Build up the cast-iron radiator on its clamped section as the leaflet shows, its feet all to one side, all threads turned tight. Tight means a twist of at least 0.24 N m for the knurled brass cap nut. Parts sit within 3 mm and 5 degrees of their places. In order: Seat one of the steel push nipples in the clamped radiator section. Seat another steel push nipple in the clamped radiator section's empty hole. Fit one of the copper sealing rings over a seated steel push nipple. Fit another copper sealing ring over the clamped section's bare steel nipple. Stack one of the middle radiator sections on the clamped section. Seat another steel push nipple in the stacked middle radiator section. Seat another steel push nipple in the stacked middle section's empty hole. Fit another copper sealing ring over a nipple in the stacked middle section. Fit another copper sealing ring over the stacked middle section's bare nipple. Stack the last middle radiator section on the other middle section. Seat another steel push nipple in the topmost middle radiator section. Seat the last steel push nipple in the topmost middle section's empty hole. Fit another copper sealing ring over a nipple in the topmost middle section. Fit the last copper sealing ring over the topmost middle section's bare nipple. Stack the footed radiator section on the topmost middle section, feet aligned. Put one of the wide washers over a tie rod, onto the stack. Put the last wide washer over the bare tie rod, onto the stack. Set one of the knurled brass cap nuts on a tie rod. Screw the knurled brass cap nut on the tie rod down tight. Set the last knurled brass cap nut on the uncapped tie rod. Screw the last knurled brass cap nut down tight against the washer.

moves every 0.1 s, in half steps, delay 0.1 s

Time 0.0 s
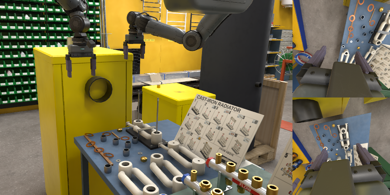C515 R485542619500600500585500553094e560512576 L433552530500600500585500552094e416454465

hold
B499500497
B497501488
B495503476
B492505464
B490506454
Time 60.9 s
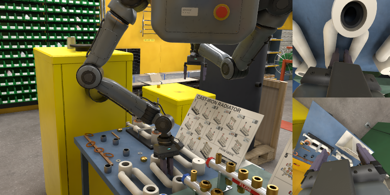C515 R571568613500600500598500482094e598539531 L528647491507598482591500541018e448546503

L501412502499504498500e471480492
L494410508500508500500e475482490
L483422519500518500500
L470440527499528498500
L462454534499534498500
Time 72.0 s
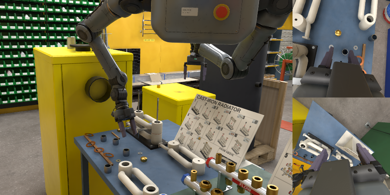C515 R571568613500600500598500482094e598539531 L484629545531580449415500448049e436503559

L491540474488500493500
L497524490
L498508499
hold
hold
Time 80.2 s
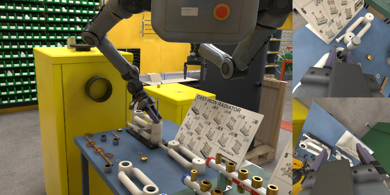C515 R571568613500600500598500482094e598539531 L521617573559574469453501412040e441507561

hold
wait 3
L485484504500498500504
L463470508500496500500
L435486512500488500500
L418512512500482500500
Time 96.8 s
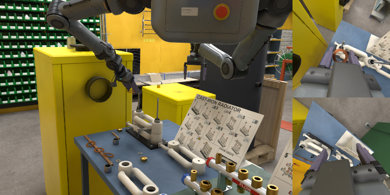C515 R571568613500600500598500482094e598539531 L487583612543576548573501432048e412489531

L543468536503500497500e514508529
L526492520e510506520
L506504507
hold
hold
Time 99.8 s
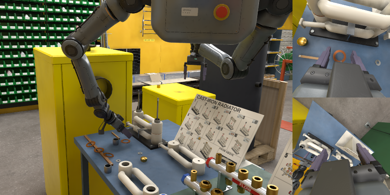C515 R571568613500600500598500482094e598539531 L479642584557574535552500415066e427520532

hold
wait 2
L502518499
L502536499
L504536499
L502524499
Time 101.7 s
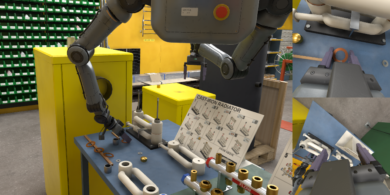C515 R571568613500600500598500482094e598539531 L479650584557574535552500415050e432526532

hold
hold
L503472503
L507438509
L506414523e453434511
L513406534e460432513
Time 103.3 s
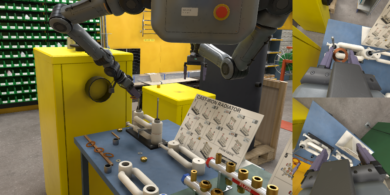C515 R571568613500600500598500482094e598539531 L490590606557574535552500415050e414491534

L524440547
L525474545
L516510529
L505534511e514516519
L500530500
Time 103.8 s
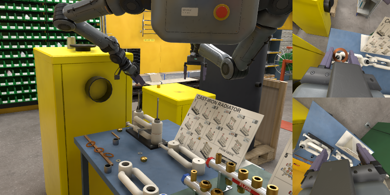C515 R571568613500600500598500482094e598539531 L496578617557574535552500415050e416491539

hold
hold
hold
L496526501502500499500
L494554502
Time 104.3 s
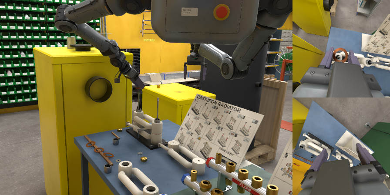C515 R571568613500600500598500482094e598539531 L496582618557574535552501415050e417492540

L498572501
L500580500
L500584500
L500580500
L500564500
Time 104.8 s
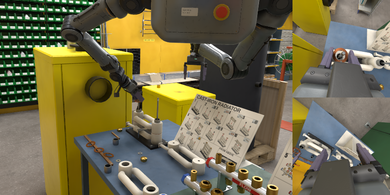C515 R571568613500600500598500482094e598539531 L495603618557574535552501415050e422503543

L498546499
L498524501
hold
L500500500
hold
hold
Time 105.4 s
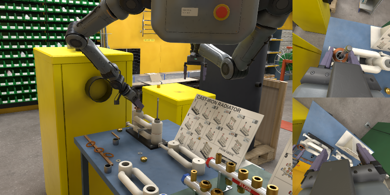C515 R571568613500600500598500482094e598539531 L495612618557574536552501415050e427509544

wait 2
L500506500
L499514498
L501518498
L500518500500498500500
L500516500
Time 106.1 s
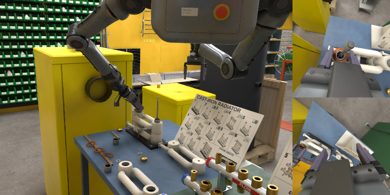C515 R571568613500600500598500482094e598539531 L495615618557574536552501415050e428510545

L500512500
hold
L500502500
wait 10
L500500500500500500513
hold
hold
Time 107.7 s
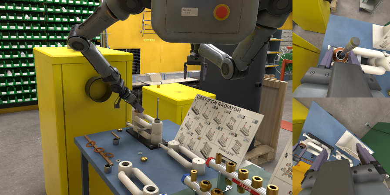C515 R571568613500600500598500482094e598539531 L495617618557574536553501415050e429512545

hold
hold
hold
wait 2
L481482484e479474493
L462468467500502500503e461456480
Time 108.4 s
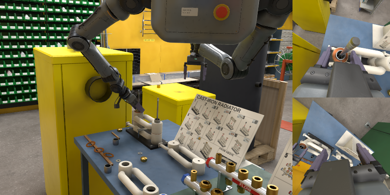C515 R571568613500600500598500482094e598539531 L495617618557574536553501415063e429512545

L450478447499504502500e460462468
L454498425495506504500
L461516413495508504500
L466530408495510505500
L469536405495510505500
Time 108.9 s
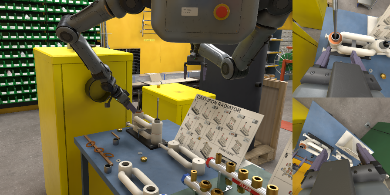C515 R571568613500600500598500482094e598539531 L484614601556576532549500413066e419503536

L469538405493510506500
L468538407493510506500
L468536407495510505500
L467536405495510505500
L467538405495510505500
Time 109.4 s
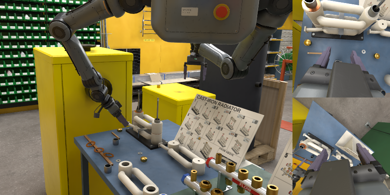C515 R571568613500600500598500482094e598539531 L475624575554581522541498409066e415501529

L467538405494510508500
L467536405494510508500e497502490
L469536409495510505500
L471536417497510505500
L478538437497506505500
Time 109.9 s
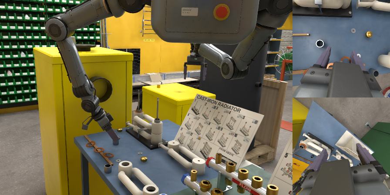C515 R571568613500600500598500482094e598539531 L466634549551585513532496405066e414502525

L488536466497502503500
L496524487
hold
hold
hold
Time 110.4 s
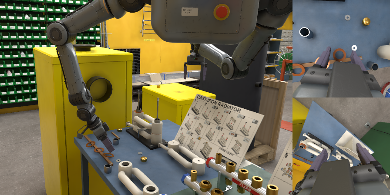C515 R571568613500600500598500482094e598539531 L463642539550586510529494405066e416506524

hold
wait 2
L500520500
L500538500500502500500
L504534499
L501524502
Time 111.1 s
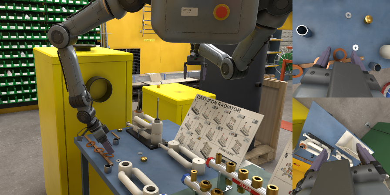C515 R571568613500600500598500482094e598539531 L463646539550586510529494404066e418510524

L499516502
L500508500
L500504500
hold
hold
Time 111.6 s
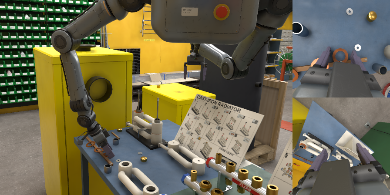C515 R571568613500600500598500482094e598539531 L463650539549586509528494404066e420514524

L500500500500500500482
hold
hold
hold
hold
hold
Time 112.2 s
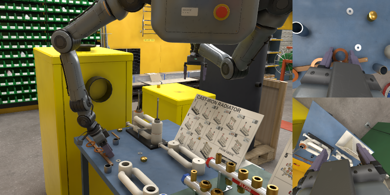C515 R571568613500600500598500482094e598539531 L463650539549586510528494404050e420514524

hold
L500500500500500500495
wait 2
L507468502
L515436508502504499500
L528420519503510497500
L549416528502514493500
L559414531502516493500
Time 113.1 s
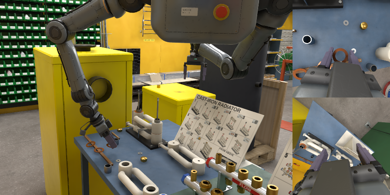C515 R571568613500600500598500482094e598539531 L468636542551586509524496403050e415504524

L559414531502516493500
L559414531502518493500
L559414533502518493500
L560416535502516491500
L562418535502516491500
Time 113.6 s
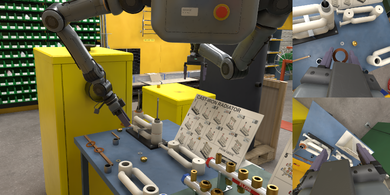C515 R571568613500600500598500482094e598539531 L484612551557582502508497400050e411491526

L566422536502518493500
L568424537500518494500
L571428540500516494500
L574432542502516493500e515506537
L576434541502516491500
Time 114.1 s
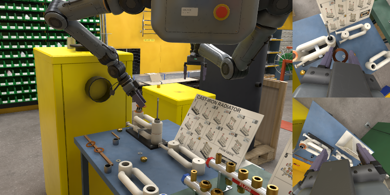C515 R571568613500600500598500482094e598539531 L503591562562578494492499400050e412489530

L576436543500516492500
L566452538500516494500
L555470533501512496500
L536500519499508498500
L519526509499504498500
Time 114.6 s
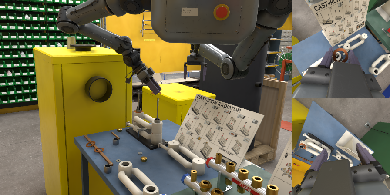C515 R571568613500600500598500482094e598539531 L521578572565575486478500402050e418493542

L507524504
hold
L498502501
hold
L500500500
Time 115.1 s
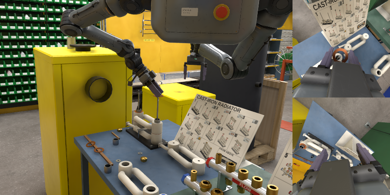C515 R571568613500600500598500482094e598539531 L522582573565574485477500403050e421497545

hold
L501514502
L499538502
L499562502
L499578502
L500584500
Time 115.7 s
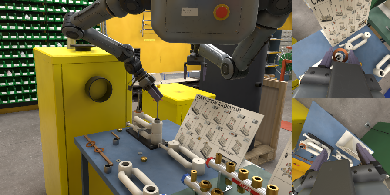C515 R571568613500600500598500482094e598539531 L522590573565574485477500403050e423500546

L500584500
L498574501
L498556501
L500534500
L500514500
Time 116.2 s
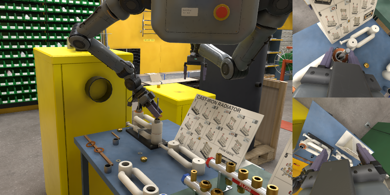C515 R571568613500600500598500482094e598539531 L522611573565574485477500403050e430511548

hold
hold
hold
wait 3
L500506500
L500512500
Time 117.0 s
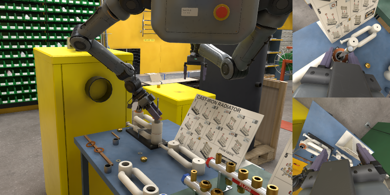C515 R571568613500600500598500482094e598539531 L522612573565574485477500403050e431512548

L501516498
L502518499
L500514500
L500510500
hold
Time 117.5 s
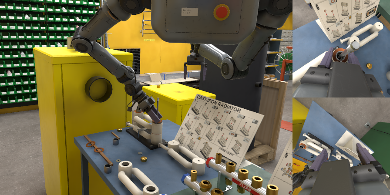C515 R571568613500600500598500482094e598539531 L522617573565574485477500403050e432514548

L500502500
hold
hold
L500500500500502500513
hold
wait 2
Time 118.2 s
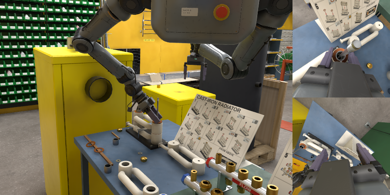C515 R571568613500600500598500482094e598539531 L522617573565574484476500403057e433514548

hold
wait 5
L476482503e483478498
L450466499501502502460
L431472478502508508460
L429492447506516513460
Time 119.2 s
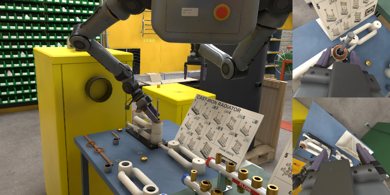C515 R571568613500600500598500482094e598539531 L517613573564575484476500403063e429510547

L431510424507522519460
L433520415510524520467
L438522411510524520500
L441524406510524520500
L447526405510526522500
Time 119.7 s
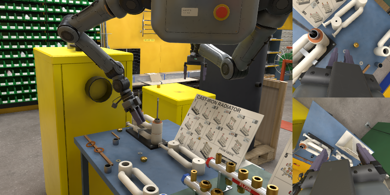C515 R571568613500600500598500482094e598539531 L498615553547586480457502410023e420502539

L454526403512526522500
L466524399514524519500e490498480
L475524397516524519500
L486522398516526519500
L496522397516526519500
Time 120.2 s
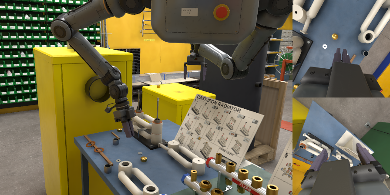C515 R571568613500600500598500482094e598539531 L486622526525595482436502423008e416501532

L503522399517524518500
L509522398519524516500
L510522402516522514500e527560476
L508522409514520515500
L507526436511516511500
